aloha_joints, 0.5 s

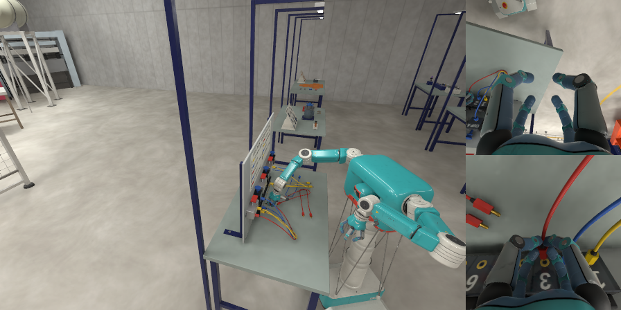R joints 77 42 -92 66 81 -62 30, 600 -283 73, 21 -11 -97, 95 27 17, 13, tips 0 -11 122, 8 0 122, 0 16 122, -18 0 122. L joints 85 82 -64 131 98 -84 13, 378 267 319, 20 -5 -98, -54 83 -15, 44, tips 0 28 123, 29 0 123, 0 -29 123, -29 0 123. Torso joints 482. Base. Camera 1035 989 1230, -11 -87 -48, -99 13 -2
[1.483, 1.425, -1.121, 2.278, 1.718, -1.472, 0.225, 0.35, 0.000, 0.028, 0.123, 0.029, 0.000, 0.123, 0.000, -0.029, 0.123, -0.029, 0.000, 0.123, 1.336, 0.739, -1.606, 1.158, 1.408, -1.074, 0.519, 0.10, 0.000, -0.011, 0.122, 0.008, 0.000, 0.122, 0.000, 0.016, 0.122, -0.018, 0.000, 0.122, 0.482, 0.000, 0.000, 0.000]

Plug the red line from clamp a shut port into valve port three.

[1.483, 1.423, -1.121, 2.276, 1.718, -1.472, 0.225, 0.35, 0.000, 0.029, 0.123, 0.029, 0.000, 0.123, 0.000, -0.029, 0.123, -0.029, 0.000, 0.123, 1.324, 0.691, -1.584, 1.020, 1.441, -1.072, 0.417, 0.00, 0.000, 0.011, 0.107, -0.020, 0.000, 0.099, 0.000, -0.013, 0.102, 0.012, 0.000, 0.102, 0.482, 0.000, 0.000, 0.000]
